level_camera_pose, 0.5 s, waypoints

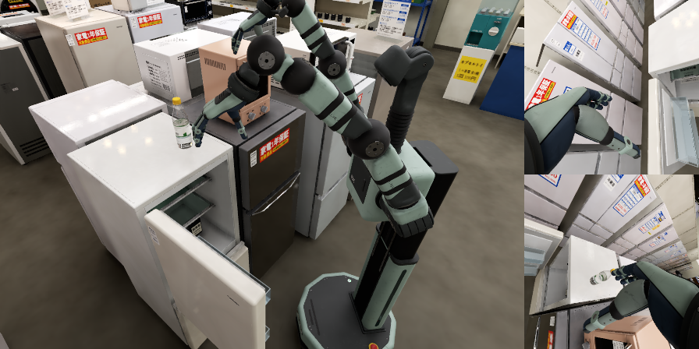R -40 307 1018, 0 100 0, -99 0 -10, 81, tips 13 -10 103, 18 89 104, 3 90 105, -11 90 102. L -91 357 569, 0 100 0, 99 0 10, 81, tips 13 10 103, 18 -89 104, 3 -89 105, -11 -90 102. Camera 1870, 0 63 77, 100 0 0
R490577505500600500401500490081t500500500i500500500m500500500r500500500 L477589392500600500599500510081t500500500i500500500m500500500r500500500

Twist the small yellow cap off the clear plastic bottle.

R490577505500600500401500490061i495500500m502447461r502444455
